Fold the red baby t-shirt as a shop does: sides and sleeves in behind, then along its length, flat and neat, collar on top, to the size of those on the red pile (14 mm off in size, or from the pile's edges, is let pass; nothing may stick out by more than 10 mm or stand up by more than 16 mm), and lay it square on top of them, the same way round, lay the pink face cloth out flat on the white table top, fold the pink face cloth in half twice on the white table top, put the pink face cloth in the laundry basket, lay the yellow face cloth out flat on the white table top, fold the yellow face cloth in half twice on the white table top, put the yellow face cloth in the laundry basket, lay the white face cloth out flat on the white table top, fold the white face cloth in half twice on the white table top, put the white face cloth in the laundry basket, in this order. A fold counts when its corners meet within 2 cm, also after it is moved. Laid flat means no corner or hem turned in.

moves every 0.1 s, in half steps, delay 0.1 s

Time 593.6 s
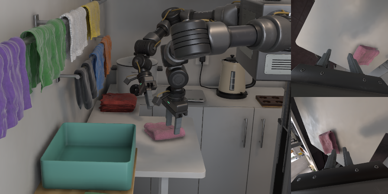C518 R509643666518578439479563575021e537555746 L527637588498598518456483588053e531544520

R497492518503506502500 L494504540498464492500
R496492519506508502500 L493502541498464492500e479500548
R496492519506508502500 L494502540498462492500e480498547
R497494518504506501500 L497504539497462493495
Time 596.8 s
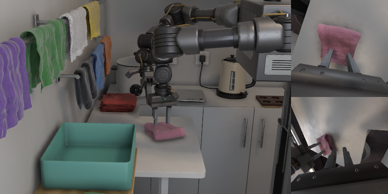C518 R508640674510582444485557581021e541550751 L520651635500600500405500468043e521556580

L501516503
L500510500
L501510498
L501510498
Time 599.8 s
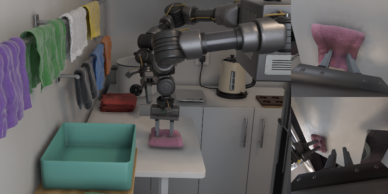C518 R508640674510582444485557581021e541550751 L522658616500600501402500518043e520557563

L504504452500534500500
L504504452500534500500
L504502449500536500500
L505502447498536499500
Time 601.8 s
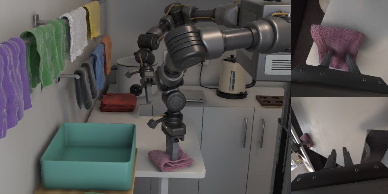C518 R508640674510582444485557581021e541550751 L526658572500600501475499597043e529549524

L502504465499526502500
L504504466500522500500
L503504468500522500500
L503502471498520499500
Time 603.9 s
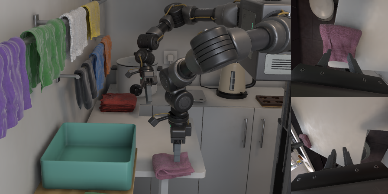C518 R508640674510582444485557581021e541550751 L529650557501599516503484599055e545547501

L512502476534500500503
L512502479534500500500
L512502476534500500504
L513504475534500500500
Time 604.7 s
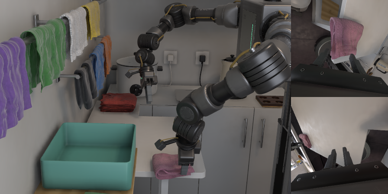C518 R508640674510582444485557581021e541550751 L534652548502581558503442581070e572553481

L512500476531500497500
L509502484522500500500
L503500492
hold
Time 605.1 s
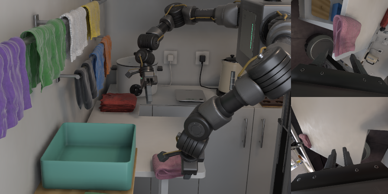C518 R508640674510582444485557581021e541550751 L536652544502570572503428570070e578556479

hold
hold
hold
L504514505501500498500
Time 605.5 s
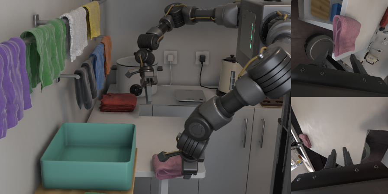C518 R508640674510582444485557581021e541550751 L536652544502570572503428570070e578556479

L506528512504498498500
L507538515507498497500
L505536513506498499500
L505532511
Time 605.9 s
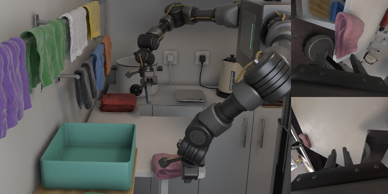C518 R508640674510582444485557581021e541550751 L537657546503568574501426568070e576559480

L503526507502500501500
L501524503
L501520503500500500488
L499510504
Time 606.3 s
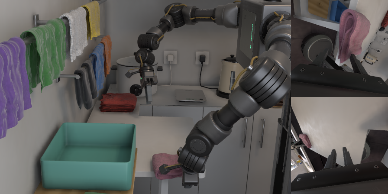C518 R508640674510582444485557581021e541550751 L537662547502567575501425567070e574563482

L499498509500500500475
L500490510
L500490510500500500490e494492501
L502492508
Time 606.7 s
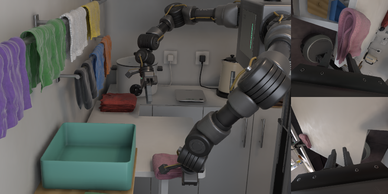C518 R508640674510582444485557581021e541550751 L537662549503566575502425566039e573563482

L500492507498500499492
L502492508
L500492507500500500490
L502494508
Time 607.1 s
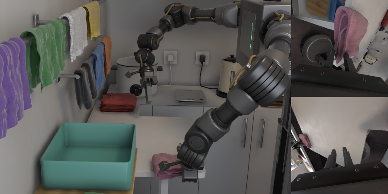C518 R508640674510582444485557581021e541550751 L538660551503567574501426567022e573562482

L501494506500500500490
L501494506
L501494506498500499494
L501494506500500500494
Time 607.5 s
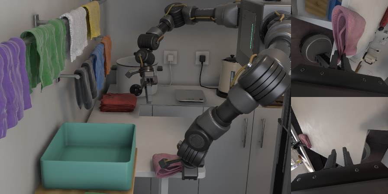C518 R508640674510582444485557581021e541550751 L538659552503567575501425567009e573561482

L499494504500500500495
L501498503500500500495
hold
hold
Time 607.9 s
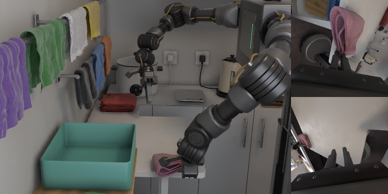C518 R508640674510582444485557581021e541550751 L538658552503567574501426567009e573561482

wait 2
L497484501499500502500
L496470502496500502500
L494460501
L496460502496502502500
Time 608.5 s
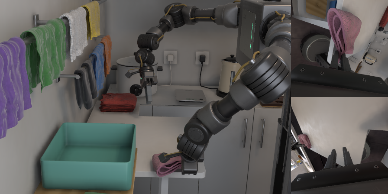C518 R508640674510582444485557581021e541550751 L537655553502568573502427568009e574559481

L492452502493502503500
L488442506492502502500
L487436505490500500500
L487434508490500500500
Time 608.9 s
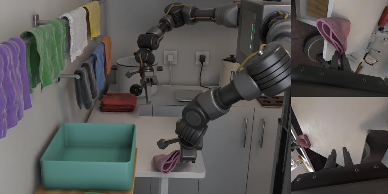C518 R508640674510582444485557581021e541550751 L535645553502572570503430572009e577554479

L487436508490500500500
L488436506490500500500
Re502500501 L487436505490500500500e496466499
L487434505490502500500
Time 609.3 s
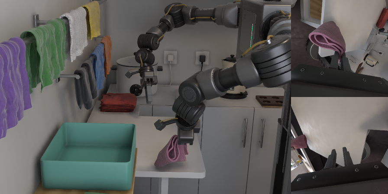C518 R508640674510582444485557581021e541550751 L533632554501576565502435576009e578549478

L484436499492502502500
L482434490492500504500
L481434482493500507500
L482434480494500508500
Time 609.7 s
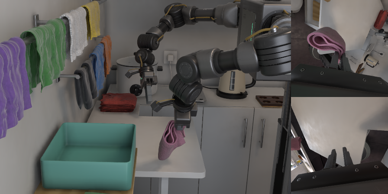C518 R508640674510582444485557581021e541550751 L530619554500580561504439580009e579543478

L480434479494500508500
L481436482494500505500
L479434481493500507500
L479434481493500507500
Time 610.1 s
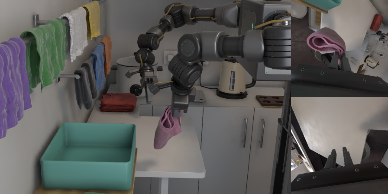C518 R508640674510582444485557581021e541550751 L526607549496582558506443582009e582539477

L481434482494500508500
L481436482494500508500
L481434482494500508500
L480434479493500507500e498468506
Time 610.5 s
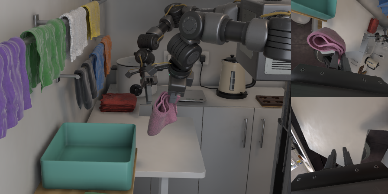C518 R508640674510582444485557581021e541550751 L522594546491583555509446584009e583536477

L479434481493500507500
L481434482493500507500
L481434482494500505500
L482436480493500507500
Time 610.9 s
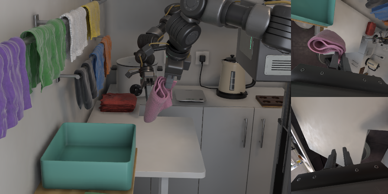C518 R508640674510582444485557581021e541550751 L518581542487585551510450586009e583530478

L479436481493500507500
L481438482493500507500e498456510
L488458489
hold
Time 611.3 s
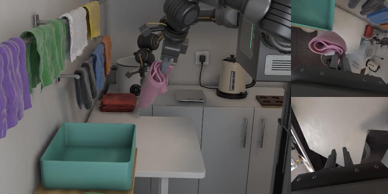C518 R508640674510582444485557581021e541550751 L514568538483586548512453587009e581524479

hold
hold
hold
L500500500499500502500
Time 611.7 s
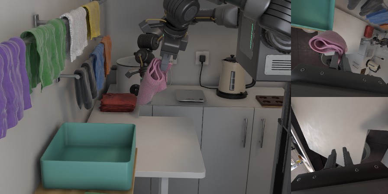C518 R508640674510582444485557581021e541550751 L514568538483586548512454588009e581522480

hold
hold
hold
hold
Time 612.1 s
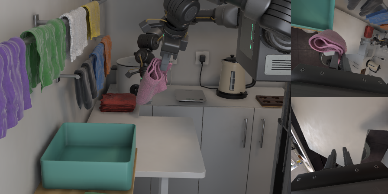C518 R508640674510582444485557581021e541550751 L514568538483586548512454588009e581522480

hold
hold
hold
hold
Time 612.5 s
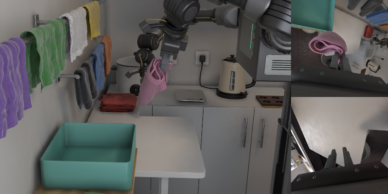C518 R508640674510582444485557581021e541550751 L514568538483586548512454588009e581522480

hold
hold
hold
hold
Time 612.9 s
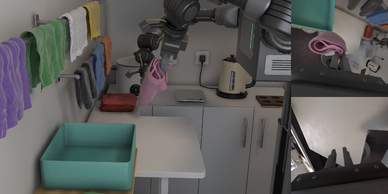C518 R508640674510582444485557581021e541550751 L514568538483586548512454588009e581522480

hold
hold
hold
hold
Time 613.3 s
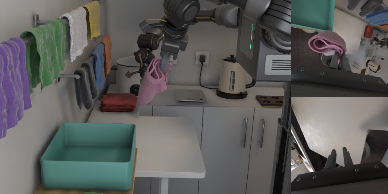C518 R508640674510582444485557581021e541550751 L514568538483586548512454588009e581522480

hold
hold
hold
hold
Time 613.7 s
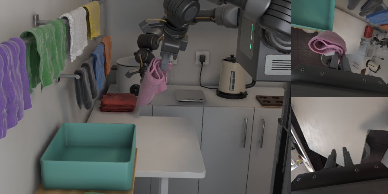C518 R508640674510582444485557581021e541550751 L514568538483586548512454588009e581522480

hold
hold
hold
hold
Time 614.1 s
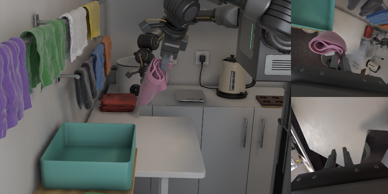C518 R508640674510582444485557581021e541550751 L514568538483586548512454588009e581522480

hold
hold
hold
L475504490499502502500e491488506
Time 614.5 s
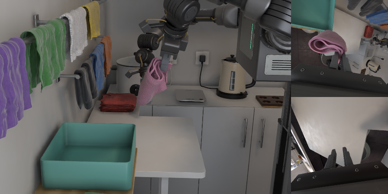C518 R508640674510582444485557581021e541550751 L514568538483586548512454588009e581522480

L452510481498502503500e479484512
L436512477498500506500e470482518
L434514476e467488519
L434512476498500506500e465490519
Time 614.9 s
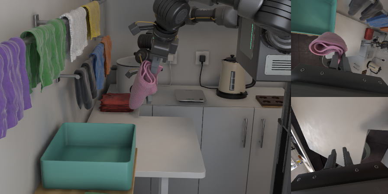C518 R508640674510582444485557581021e541550751 L505569535481586548514454588009e578519482

L436512477498500506500e461492521
L437512475498500506500e462492523
L437512475498500506500
L434512476498500506500
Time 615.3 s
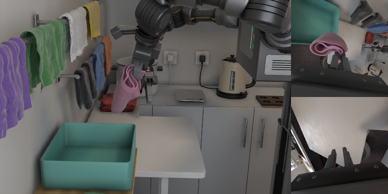C518 R508640674510582444485557581021e541550751 L493572530479585548515454588009e570518486

L437516478
L449530486
L463546497
L473554503
